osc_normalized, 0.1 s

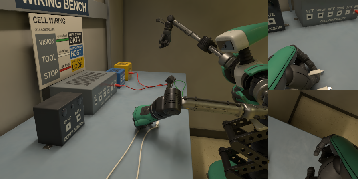R 642 -448 218, 32 67 -67, -1 -71 -71, 16, tips 17 25 107, 17 69 108, 7 44 74, -10 40 66, -21 39 59. L 583 460 14, -4 -61 -79, -100 6 0, 0, tips 16 -37 124, 16 -58 125, 6 -43 71, -10 -40 63, -21 -39 57. Base. Camera 471 1158 370, 22 -93 -30, -97 -23 0

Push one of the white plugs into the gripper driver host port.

[0.000, 0.000, 0.000, 0.000, 0.000, 0.000, 0.65, 0.000, 0.000, 0.000, 0.000, 0.000, 0.000, 0.000, 0.000, 0.000, 0.000, 0.000, 0.000, 0.000, 0.000, 0.000, 0.006, -0.024, 0.081, 0.000, 0.000, 0.000, 1.00, 0.000, 0.000, 0.000, 0.000, 0.000, 0.000, 0.000, 0.000, 0.000, 0.000, 0.000, 0.000, 0.000, 0.000, 0.000, 0.000, 0.000, 0.000]
